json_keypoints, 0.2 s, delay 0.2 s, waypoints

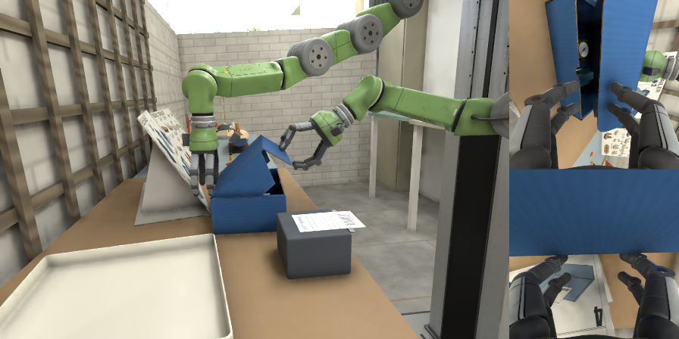R 661 -11 882, 4 0 -100, 8 100 0, 76, tips 18 -46 146, 18 46 147, -18 46 147, -18 -46 147. L 438 -17 944, 82 -7 -57, 57 -5 82, 44, tips 18 30 147, 18 -30 147, -18 -30 147, -18 29 146. Base. Camera 591 796 1112, -7 -97 -24, -100 8 -5
{"right": {"points": [656.8, -10.6, 1001.5, 657.4, -58.7, 881.6, 665.4, 37.0, 881.7], "thumb": [18.0, -46.3, 146.5], "index": [18.4, 45.8, 146.5], "middle": [-18.4, 45.9, 146.6], "ring": [-18.4, -45.8, 147.0]}, "left": {"points": [339.6, -8.5, 1012.2, 455.7, -19.1, 969.6, 419.5, -15.9, 917.5], "thumb": [18.3, 29.8, 146.7], "index": [18.4, -29.7, 146.5], "middle": [-18.4, -30.0, 146.6], "ring": [-18.4, 29.5, 146.4]}, "base": [0.0, 0.0, 0.000]}

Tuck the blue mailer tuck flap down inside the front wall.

{"right": {"points": [656.5, -10.5, 1000.9, 656.8, -58.7, 880.9, 664.8, 37.2, 881.0], "thumb": [18.1, -46.4, 146.4], "index": [18.4, 46.1, 146.5], "middle": [-18.4, 46.6, 146.3], "ring": [-18.4, -46.6, 147.4]}, "left": {"points": [357.8, -9.9, 986.4, 475.1, -20.2, 946.8, 439.3, -17.1, 892.9], "thumb": [18.3, 31.2, 146.8], "index": [18.4, -29.6, 146.0], "middle": [-18.4, -30.4, 146.0], "ring": [-18.4, 30.4, 146.5]}, "base": [0.8, 0.2, 0.000]}
